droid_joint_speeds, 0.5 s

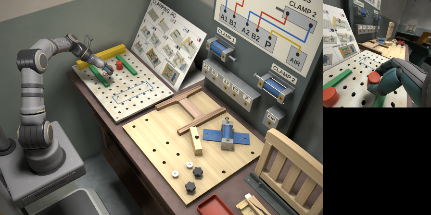R joints -60 36 -15 83 -43 72 160, 493 263 113, 57 6 -82, 11 -99 1, 25, tips 13 19 104, 17 57 105, 4 57 105. Torso joints 441. Base. Camera 10 -872 1078, 40 58 -71, 82 -57 0

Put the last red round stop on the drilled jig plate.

[-0.02, 0.27, 0.06, -0.29, -0.01, -0.05, -0.07, 0.88, 0.000, 0.000, 0.000, 0.000, 0.000, 0.000, 0.000, 0.000, 0.000, 0.000, 0.000, 0.000, 0.000]
